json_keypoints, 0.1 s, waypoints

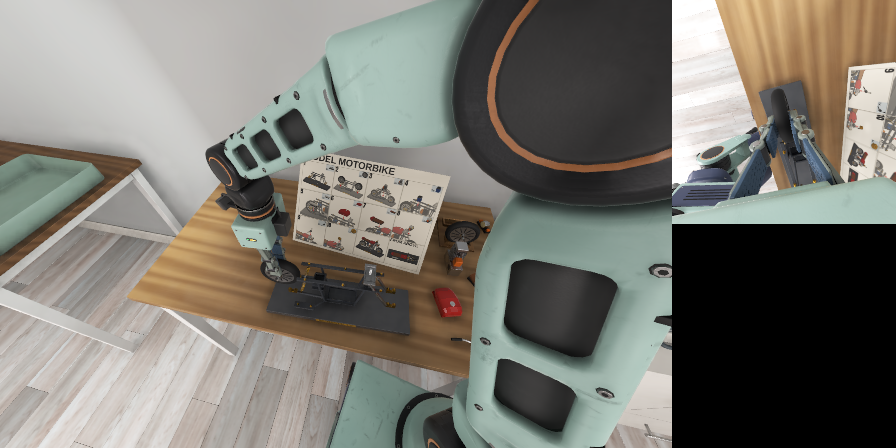R 209 404 170, 0 -1 -100, 97 23 0, 21. Base. Camera -8 165 649, 60 25 -76, 38 -92 0
{"arm": {"points": [209.2, 404.9, 289.6, 189.4, 399.5, 169.6, 229.0, 409.0, 169.6]}, "base": [0.0, 0.0, 0.000]}

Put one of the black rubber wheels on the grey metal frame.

{"arm": {"points": [218.6, 379.5, 261.0, 204.5, 375.4, 141.0, 232.8, 382.1, 141.0]}, "base": [0.4, 0.5, 0.000]}
